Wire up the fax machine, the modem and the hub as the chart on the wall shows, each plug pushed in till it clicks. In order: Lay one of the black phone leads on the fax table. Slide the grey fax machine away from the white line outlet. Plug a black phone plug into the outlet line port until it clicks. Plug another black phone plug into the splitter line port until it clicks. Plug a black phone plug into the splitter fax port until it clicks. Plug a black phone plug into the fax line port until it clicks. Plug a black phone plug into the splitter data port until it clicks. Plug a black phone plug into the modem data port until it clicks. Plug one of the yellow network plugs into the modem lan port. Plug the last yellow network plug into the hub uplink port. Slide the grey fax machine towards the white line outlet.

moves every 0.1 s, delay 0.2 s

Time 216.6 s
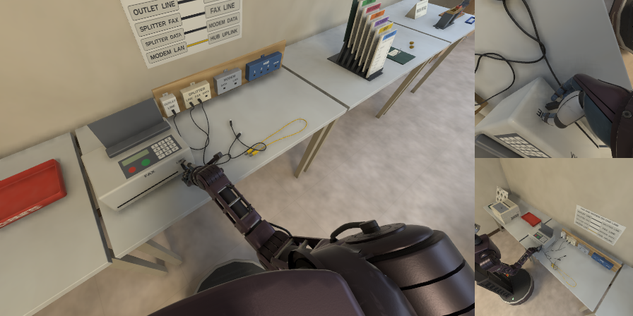C555 R452644347425510565507599492016t512519604i513560605m505536562r492534555l482533549e525621269 E481555

R511501495m500502503
R518501492
R526499490500500498500m500500499
R532497489501499496500
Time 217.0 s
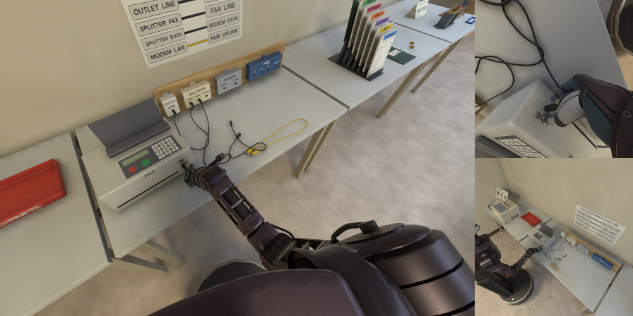C555 R455644346425510565506599491015t512520605i513558605m505537565r492534556l482533550e527621268 E481555

R533495492503497491500m500500498e529502496
R529495498505496486500m500500498e524500504
R523496505506496482500e516498511
R516497509506496481500e507497514
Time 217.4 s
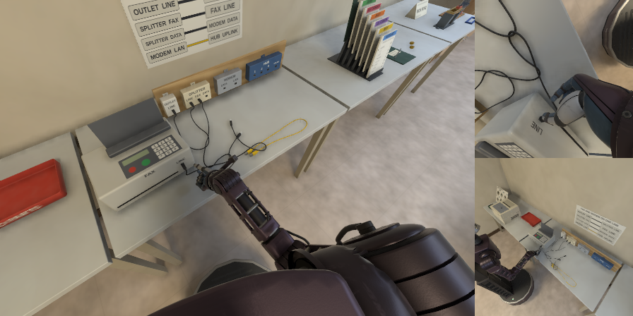C555 R467643342424515564514599494015t512520605i513558605m505537564r492534556l482533550e536623264 E481555

R511498510507495480500e503496516
R508499510507495480500e500496517
R506500510507495480500e498496517
R505500510506496480500e497496517
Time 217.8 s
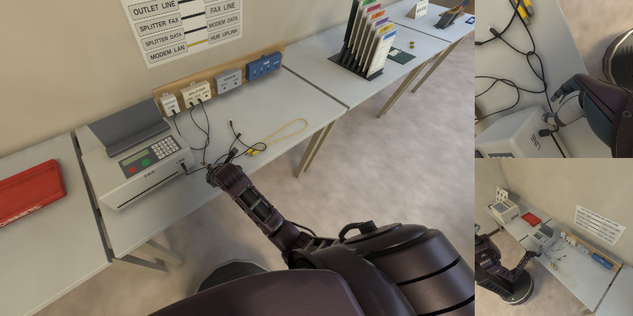C555 R473643345426528561538592503015t512520605i513558605m505537563r492534556l482533550e540622269 E481555

R504500510506495480500
R504500510506496480500
R503500510506495480500
R502500511507495480500e482499502
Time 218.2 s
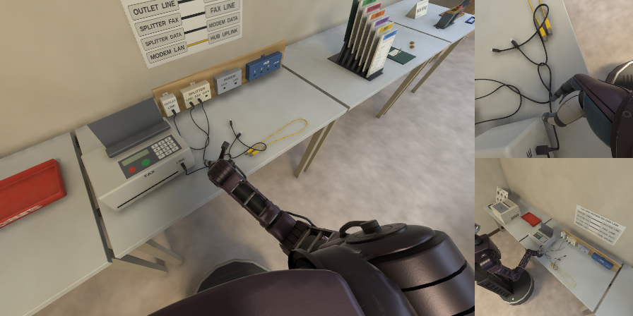C555 R475643349431542559560579514015t512520605i513558605m505537563r492534556l482533550e539620275 E481555

R502501510506495480500e474502492
R502502509506496480500e472502489
R502501509506496480500e479500495
R502501511507496481500e485498501
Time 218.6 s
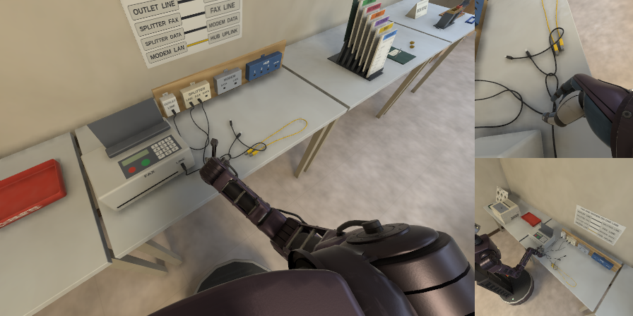C555 R477644353440554559577559524015t512520605i513558605m505537563r492534556l482533550e534619277 E481555

R502501511507495480500e488497505
R501502511507495480500e491496507
R501501511506495480500e491496508
R502502512506496481500e489496506
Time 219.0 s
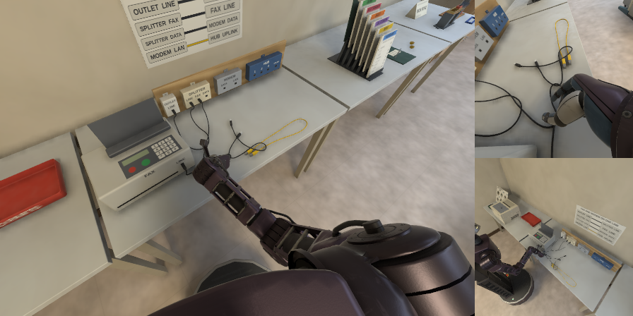C555 R478644357450562561587539531015t512520605i513558605m505537563r492534556l482533550e527619277 E481555

R502502512506496482500e487497502
R501502510506497485500e489498501
R500501506504497488500
R500500503503498492500
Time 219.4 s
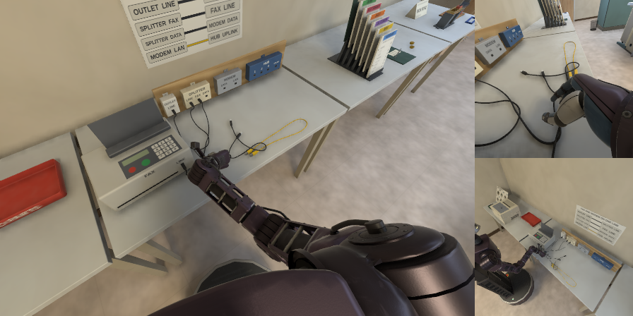C555 R480646362464569563591511540015t512520605i513558605m505537563r492534556l482533550e524618279 E481555

R499500501502499495500
hold
hold
hold
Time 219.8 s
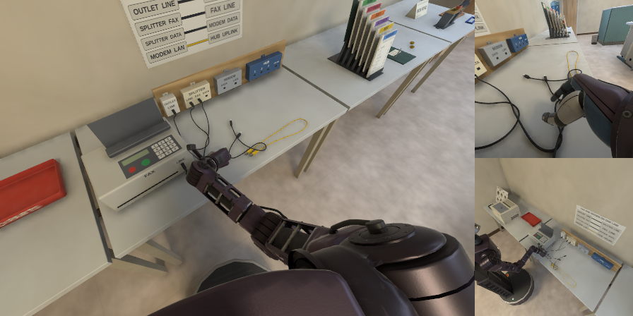C555 R480646364470570565591500542015t512520605i513558605m505537563r492534556l482533550e522617280 E481555

B503501497
B512505488
B526511476
B539517463
B550521454
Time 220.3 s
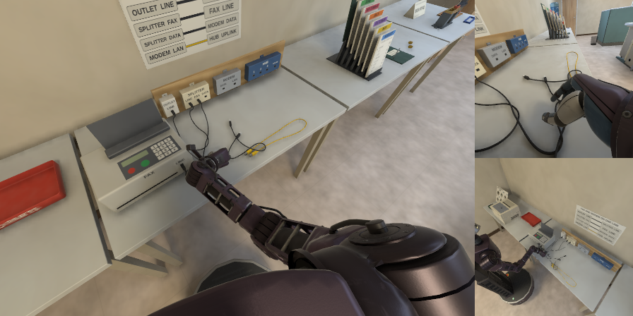C555 R480645364470569566591500542015t512520605i513558605m505537563r492534556l482533550e521617281 E481555

B556523448
R500500500 B559523446
B556522447
B551520452
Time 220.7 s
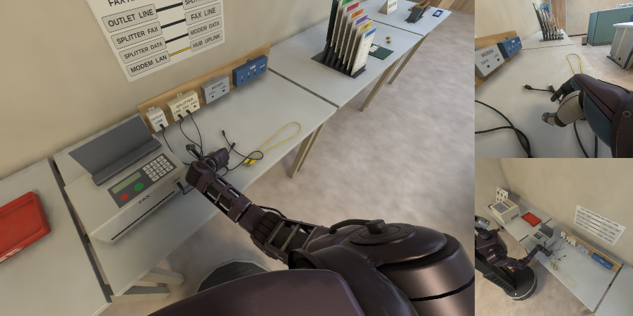C555 R480646364470569565591500542015t512520605i513558605m505537563r492534556l482533550e522617280 E481555

B542517460
B530512472
B516507485
hold
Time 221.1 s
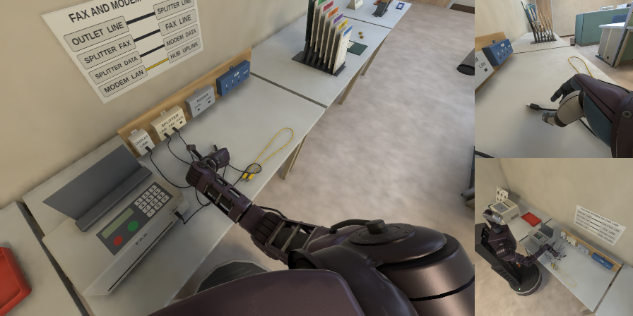C555 R480646363470570565591500542015t512520605i513558605m505537563r492534556l482533550e522617279 E481555

hold
hold
hold
hold
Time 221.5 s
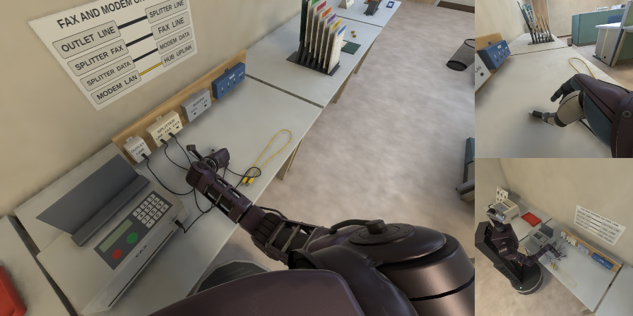C555 R480646363470569565591500542015t512520605i513558605m505537563r492534556l482533550e522617280 E481555

hold
hold
R499500500
R497503503
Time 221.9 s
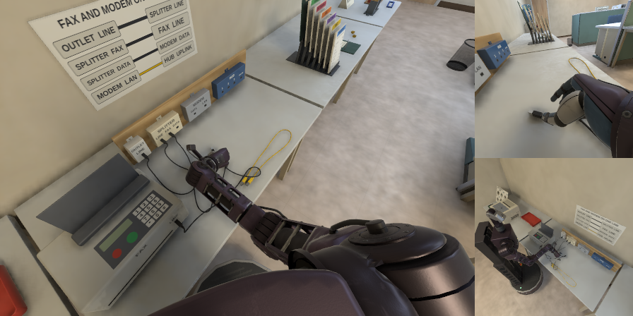C555 R480646364470570565591500542015t512520605i513558605m505537563r492534556l482533550e522617280 E481555

R495506508e497495510
R493510513e494492515
R492514516e492489520
R492515514e492488520
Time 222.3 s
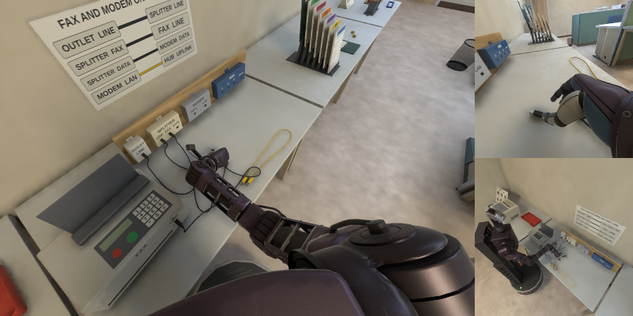C555 R479647365470569565591500542015t512520605i513558605m505537563r492534556l482533550e521616281 E481555

R493513511e494489518
R496511507e496492512
R498509504
R499506501
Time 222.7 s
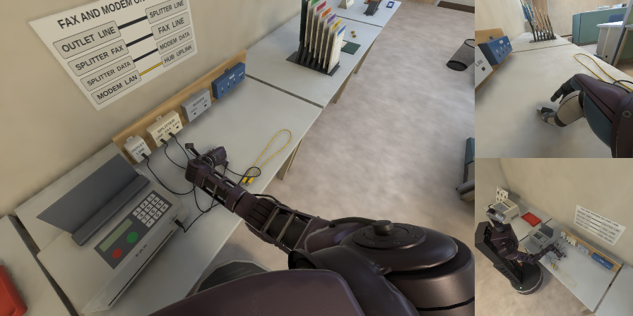C555 R477652370470569565591500542015t512520605i513558605m505537563r492534556l482533550e518612288 E481555

R499504500
hold
hold
R500500499
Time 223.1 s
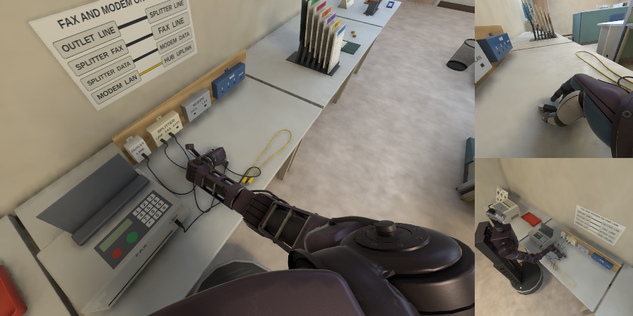C555 R476655372470569565591500542015t512520605i513558605m505537563r492534556l482533550e517611290 E481555

Re502499503
hold
hold
hold
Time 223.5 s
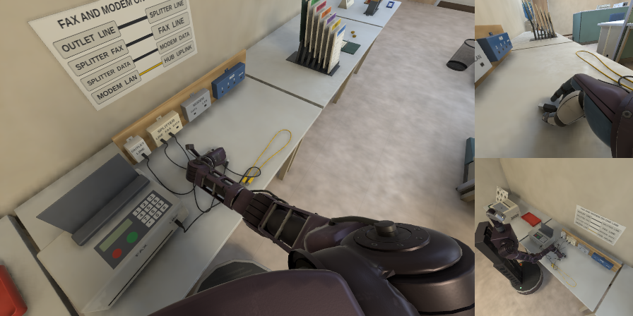C555 R476655372470570565591500542015t512520605i513558605m505537563r492534556l482533550e517611290 E481555

hold
hold
hold
R500499499
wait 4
R500501499
hold
R500502499
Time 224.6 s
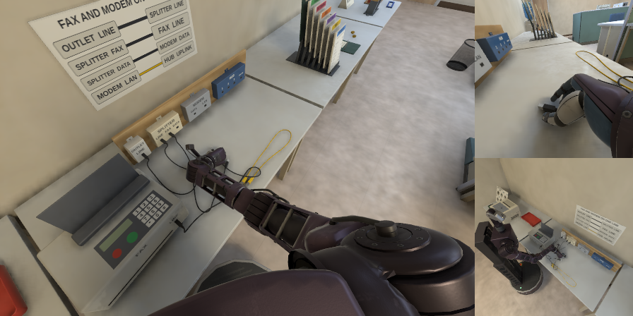C555 R476655372470570565591500542015t512520605i513558605m505537563r492534556l482533550e517610291 E481555

hold
R499502500
hold
R499502500
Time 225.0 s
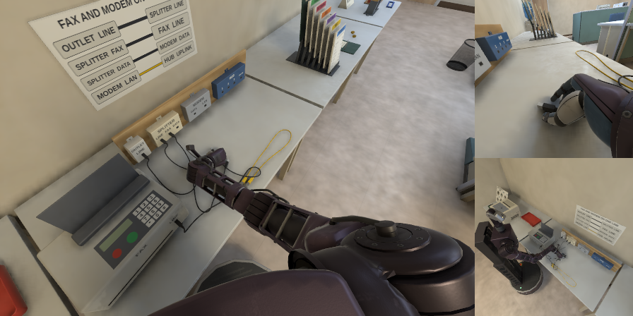C555 R476656372470570565591500542015t512520605i513558605m505537563r492534556l482533550e517610291 E481555

hold
R500502499
R500499499
hold
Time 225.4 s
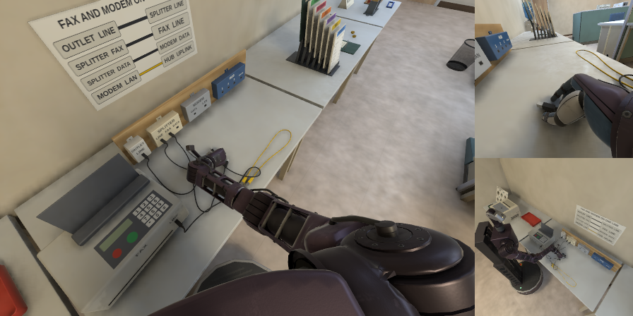C555 R476657372470569565591500542015t513520605i513558605m505537563r492534556l482533550e517610291 E481555

Rt499500499
hold
hold
hold
Rt500504500i500496500
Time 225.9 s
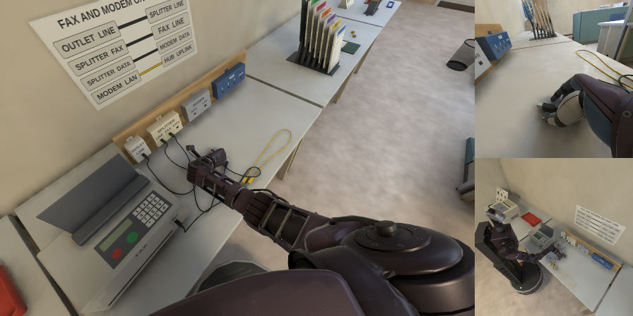C555 R476657372470570565591500542015t512520604i513558605m505537563r492534556l482533550e517610291 E481555

hold
Ri500495500
Rt500503500i500495500
Ri500495500
Rt500503500i501495500
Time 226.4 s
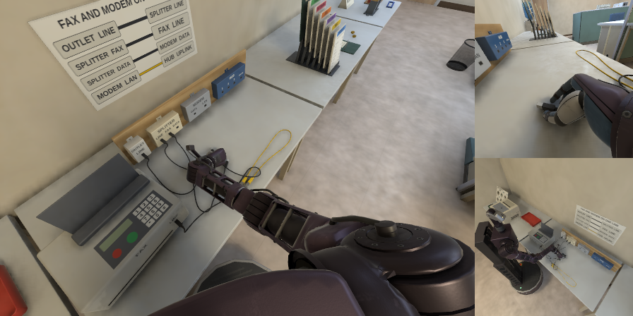C555 R476657372470570565591500542009t513524604i513554605m505537563r492534556l482533550e517610291 E481555

Rt500503500i501495500
Rt500503500i501495500
Rt500503501i500495500
Rt500503499i500495498
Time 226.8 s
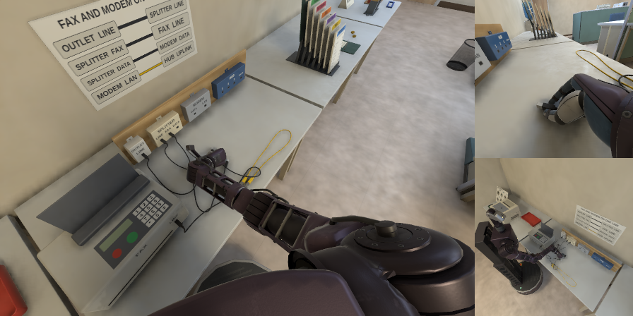C555 R476657372470570565591500542003t513527604i514548606m505537563r492534556l482533550e517610291 E481555

Rt501512496i502487495m500500498r500500498l500500498
Rt502519493i504480491m500500497l501500498
Rt502520493i504480492r500500497
Rm500500497l501500498
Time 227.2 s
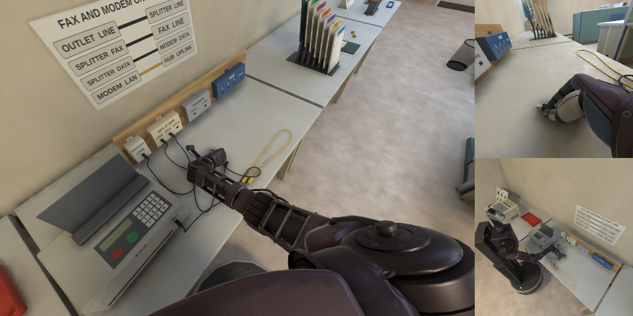C555 R476657372470570565591500542001t513527604i514545605m505537562r492534555l482533550e517610291 E481555

Rr500500498
Ri504481491m500500497r500500498l500500498
Rt502520493i504480491r500500498l500500498
hold
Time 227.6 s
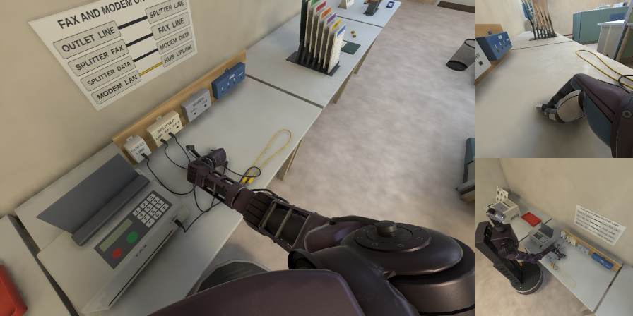C555 R476657372470570565591500542000t512528604i514545606m505537559r492534553l483533547e517610291 E481555

Rm500500498r500500498l500500498
hold
Rm500500498r500500498l500501499
hold
R500498499m500501498r499501499l500501499
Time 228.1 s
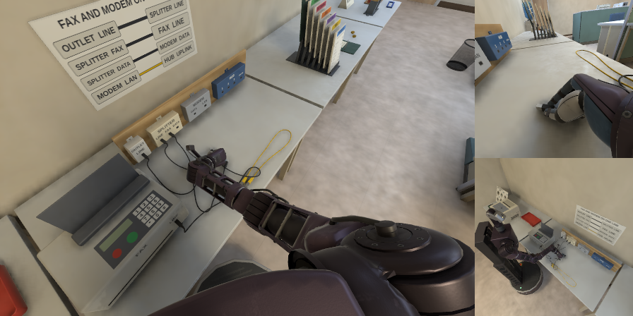C555 R476657372470570565591500542000t512528605i514545606m505537555r492534549l482533544e517610291 E481555

R500493500
R502486500
R505476502
R509468503r500501499l500501499
R512460505e513504499
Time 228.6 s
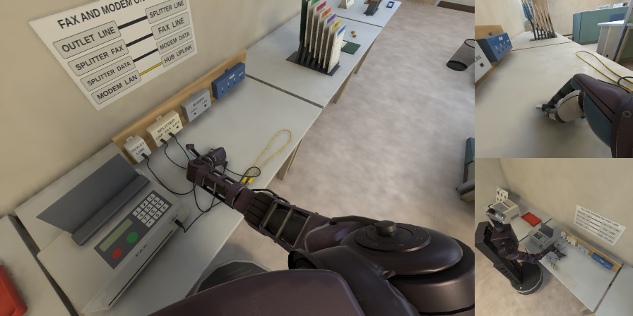C555 R476654372470570565591500542001t512528605i514545606m505538553r491534548l482534543e518611291 E481555

R515455506e507505494
R516452507e500505492
R516454507e493503491
R514459507e489502492
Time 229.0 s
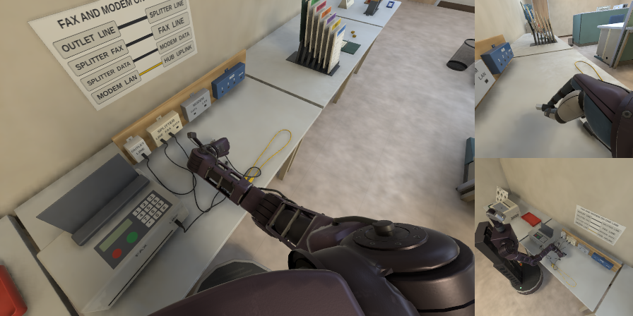C555 R481640374470570565591500542001t512528605i514545606m505538553r491535547l482535542e523612290 E481555

R512469505e488501493
R508479503e490500495
R505485501e493499497
R502492500
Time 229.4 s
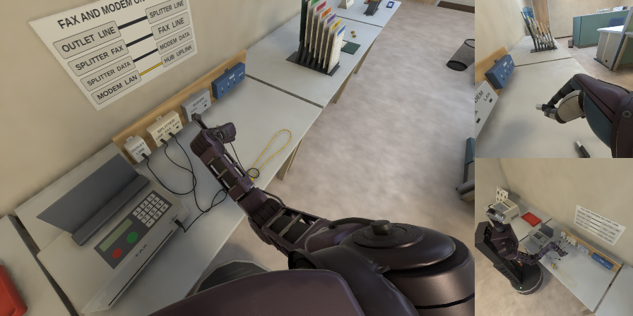C555 R486626376469570565591501542001t512528605i514545606m505538553r491535547l482535542e520613287 E481555

hold
hold
hold
B500498502
B500493507
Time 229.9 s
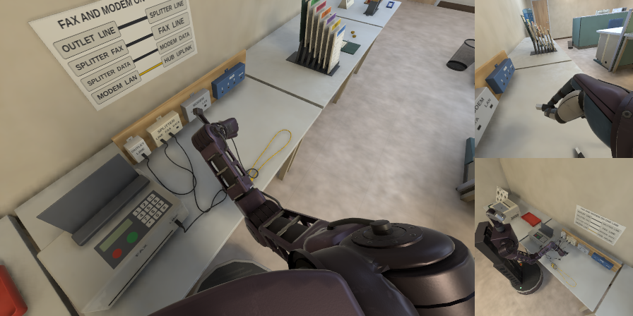C555 R488622377470570565591500542001t512528605i514545606m505538553r491535547l482535542e518613286 E481555

B500485516
B501476526
B501468536
B502460544
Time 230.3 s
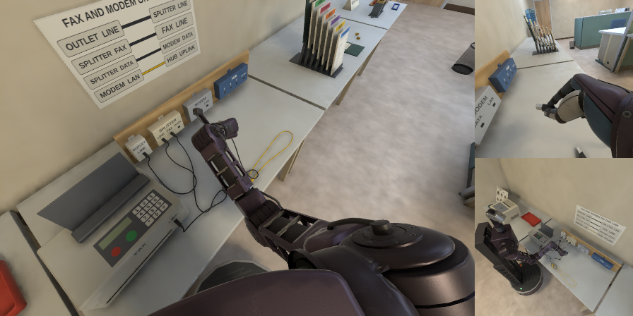C555 R488622377470570565591500542001t512528605i514545606m505538553r491535547l482535542e519613286 E481555

B502453552
B503447558
B504441564
B504437569
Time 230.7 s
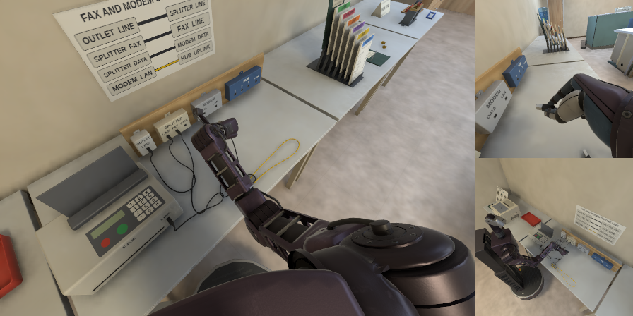C555 R488622377470570565591500542001t512528605i514545606m505538553r491535547l482535542e517613285 E481555

B505433574
B505431576
B505429578
B505430577
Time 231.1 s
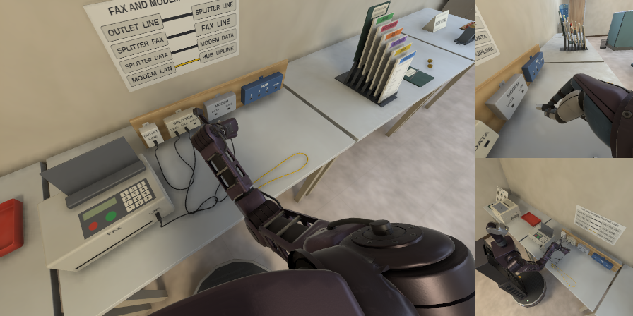C555 R488622377470569565591500542001t512528605i514545606m505538553r491535547l482535542e516613285 E481555

B505430577
B505432575
B505435571
R499500500 B504440566
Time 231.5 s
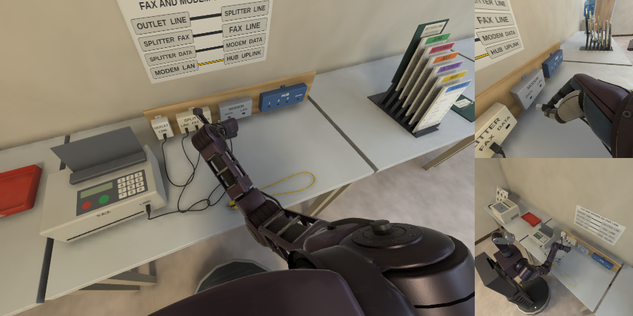C555 R488622377470569565591500542001t512528605i514545606m505538553r491535547l482535542e516613285 E481555

B503445561
B503451555
B502458546
B501465538
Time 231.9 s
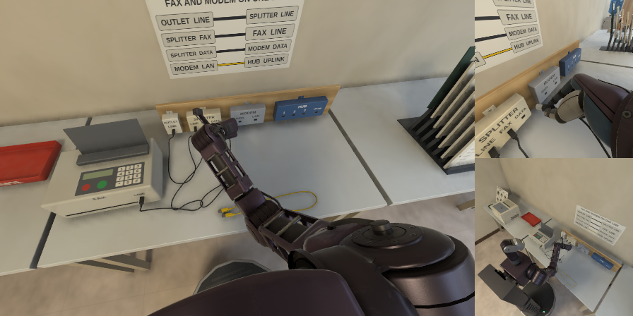C555 R488622377470570565591500542001t512528605i514545606m505538553r491535547l482535542e516613285 E481555

B501473529
B501482520
B500491510
hold
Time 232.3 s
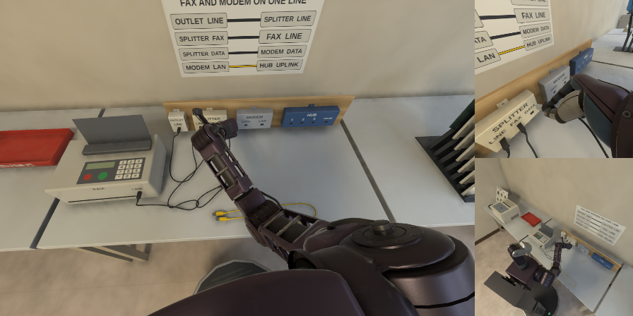C555 R487622377470570565591500542001t512528605i514545606m505538553r491535547l482535542e517613286 E481555

hold
hold
hold
hold
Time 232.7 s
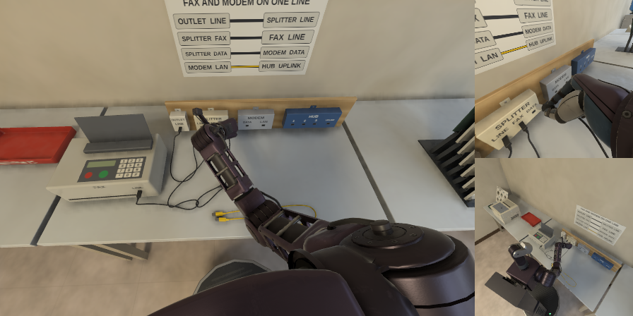C555 R488622377470570565591500542001t512528605i514545606m505538553r491535547l482535542e518613286 E481555

hold
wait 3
R500500499499501502500
R500501500499501505500
R500504501498502509500e502500502
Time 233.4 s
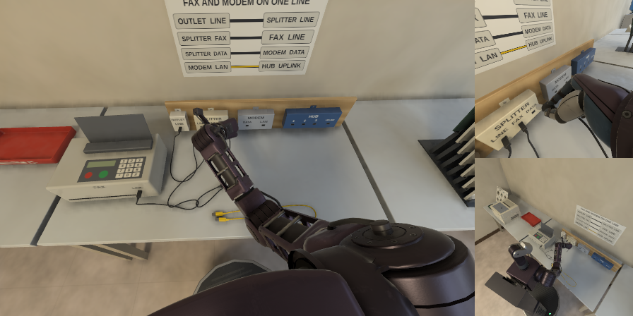C555 R488622377470570565591500542001t512528605i514545606m505538553r491535547l482535542e518613286 E481555

R500507502497503512500e505499504
R500510503495504516500e508499507
R500511504495504519500e508499506
R500512504494505521500e509500505
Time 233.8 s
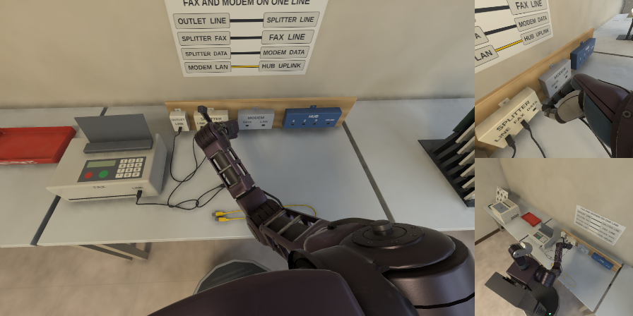C555 R488624378463567564591513539001t512528605i514545606m505538553r491535547l482535542e519613287 E481555

R500512503494505521500e505500502
R500512503494505520500
R501512503495505520500
R501511503495505521500e508501501
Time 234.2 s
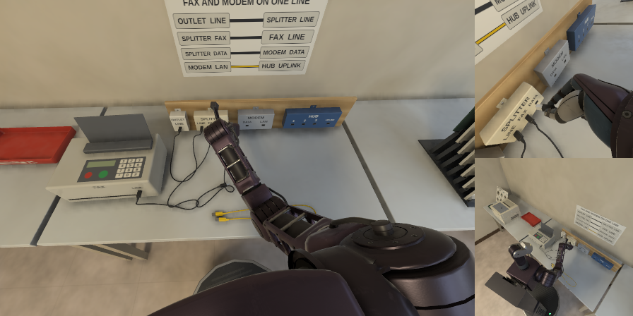C555 R488628379450561562587539531001t512528605i514545606m505538553r491535547l482535542e521613288 E481555

R500511503494505521500e511501503
R500511503494504520500e512500504
R500511503494504520500e514500504
R500511502495505520500e519500505
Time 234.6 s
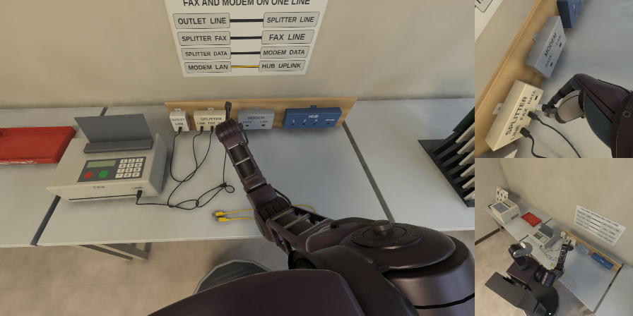C555 R487632381439550562574563522001t512528605i514545606m505538553r491535547l482535542e523613289 E481555

R500511503495505521500e523499506
R500512502494505521500e520499505
R500512503494505521500e513500502
R500512502494504520500
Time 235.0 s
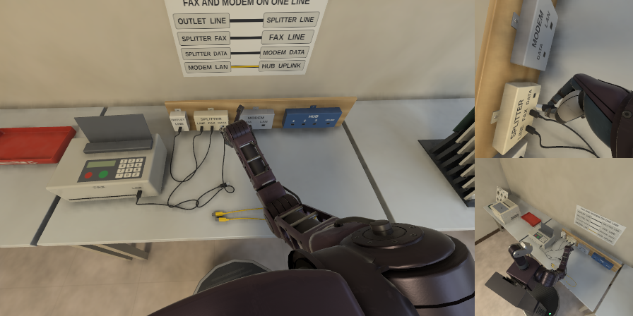C555 R487636382432537563556582513001t511528605i514545606m505538553r491535547l482535542e529613290 E481555

R499512503495504520500
R499512503495505520500
R499513503494505520500
R500512503495504518500
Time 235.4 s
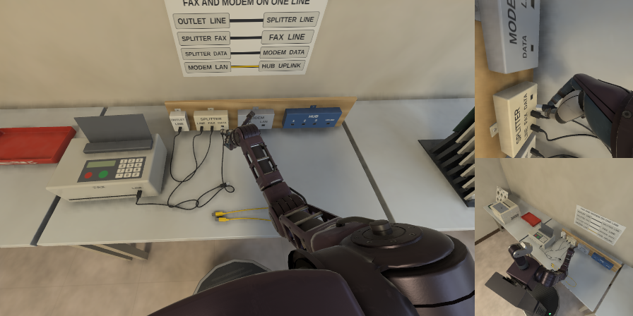C555 R487641383427523565533594503001t511528604i514545606m505538553r491535547l482535542e532613290 E481555

R500510502496503515500
R499507501497503511500t505520493r500501500
R499504500498502508500
R499502500499502506500
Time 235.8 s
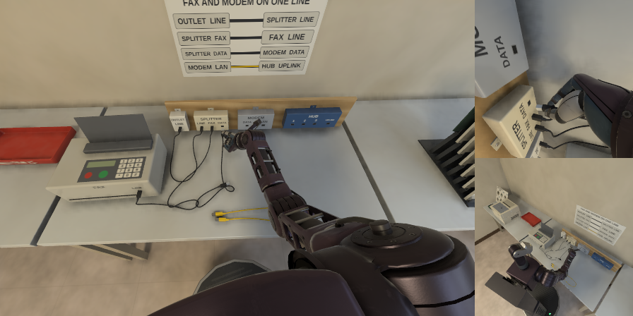C555 R487645385427510568511599496001t511528604i514545606m505538553r491535547l482535542e532613290 E481555

R499501500499501504500
hold
hold
hold
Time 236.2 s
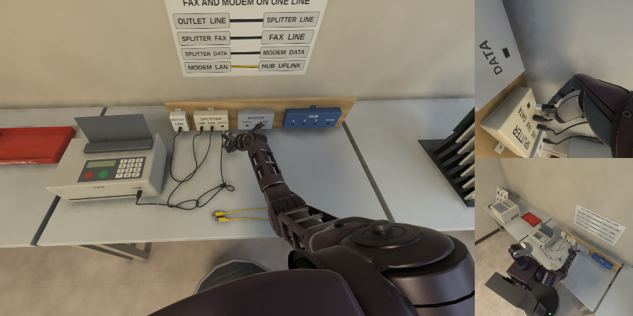C555 R487646385428506569503600494001t512528605i514545606m505538553r492536547l482535542e531613290 E481555

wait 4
R499499503499499501500
R499499506497498502500
R499498509496498503500
R499499509495498502500
